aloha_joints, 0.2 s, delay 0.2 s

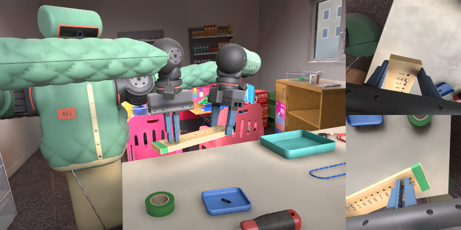R joints 102 4 -88 108 -78 89 -72, 518 257 104, -1 0 -100, -6 -100 0, 6. L joints 36 95 -25 136 108 -84 -36, 477 423 90, 4 -22 -97, 98 17 0, 60. Torso joints 455. Camera 1071 94 301, -93 28 -23, 31 95 -8
[0.626, 1.661, -0.434, 2.378, 1.885, -1.465, -0.631, 0.54, 1.779, 0.067, -1.534, 1.887, -1.360, 1.546, -1.261, 0.06, 0.455]

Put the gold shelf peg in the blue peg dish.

[0.627, 1.638, -0.415, 2.382, 1.866, -1.511, -0.603, 0.45, 1.851, 0.067, -1.590, 1.889, -1.313, 1.475, -0.385, 0.00, 0.454]
